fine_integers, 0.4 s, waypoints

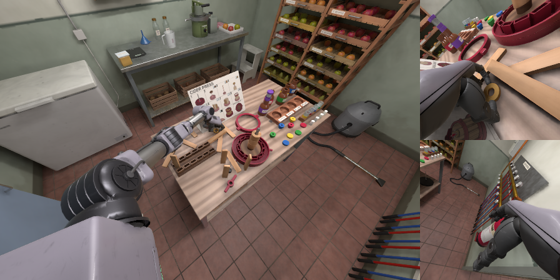R 423 -451 501, 0 0 -100, 100 0 0, 96, tips 15 -12 123, 26 105 124, 5 106 125, -16 106 122, -40 102 103. L 500 639 2, 0 0 -100, -99 16 0, 22, tips 16 -21 108, 23 -71 109, 5 -45 63, -12 -42 56, -28 -39 51. Base. Head 65 54. Camera 190 66 789, 24 53 -81, 91 -42 0
42331,-45115,50130,-22212,-22216,1,9600,1500,-1206,12306,2592,10542,12444,500,10633,12532,-1610,10618,12174,-3972,10202,10319,49976,63919,233,20306,-23914,3,2245,1560,-2061,10789,2314,-7142,10923,500,-4470,6322,-1173,-4234,5560,-2754,-3924,5138,0,0,0,11425,9457

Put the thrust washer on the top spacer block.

42329,-45109,50133,-22213,-22215,1,9600,1499,-1201,12307,2592,10539,12445,500,10631,12533,-1610,10615,12175,-3972,10200,10320,54856,55147,12459,20302,-23917,3,745,1631,-2522,10690,2319,-6680,10795,500,-4472,6313,-1160,-4239,5551,-2716,-3862,5151,1,1,1,11421,9457
